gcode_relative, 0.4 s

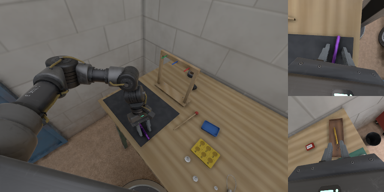R 178 -897 168, 35 -47 -81, -80 -60 0, 24. L 395 67 19, -32 -29 -90, -67 74 0, 40. Camera 127 15 597, 64 13 -75, 20 -98 0

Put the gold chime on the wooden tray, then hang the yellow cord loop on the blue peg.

T2 G91 G1 X-0.1 Y-0.4 Z-2.3 A0.0 B0.0 C0.0 S0.0
